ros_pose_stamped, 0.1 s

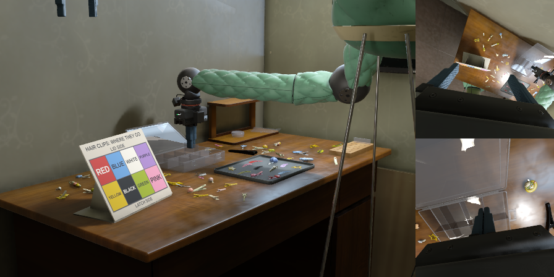R 772 -450 49, 0 0 -100, -23 -97 0, 1. L 849 -6 470, 0 0 -100, 0 -100 0, 110. Base. Camera -112 1153 450, 45 -87 -20, -89 -46 0
right_pose: {position: {x: 0.7719, y: -0.4497, z: 0.0491}, orientation: {x: 0.993, y: -0.116, z: 0.001, w: 0.000}}
right_gripper: {position: 0.0005}
left_pose: {position: {x: 0.8493, y: -0.0063, z: 0.4704}, orientation: {x: -1.000, y: 0.000, z: 0.001, w: 0.001}}
left_gripper: {position: 0.1100}
base: {forward: 0.0000, left: 0.0000, turn_left: 0.000}

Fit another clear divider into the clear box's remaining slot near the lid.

right_pose: {position: {x: 0.7716, y: -0.4501, z: 0.0361}, orientation: {x: 0.993, y: -0.116, z: 0.001, w: 0.000}}
right_gripper: {position: 0.0000}
left_pose: {position: {x: 0.8495, y: -0.0064, z: 0.4702}, orientation: {x: -1.000, y: 0.000, z: 0.001, w: 0.001}}
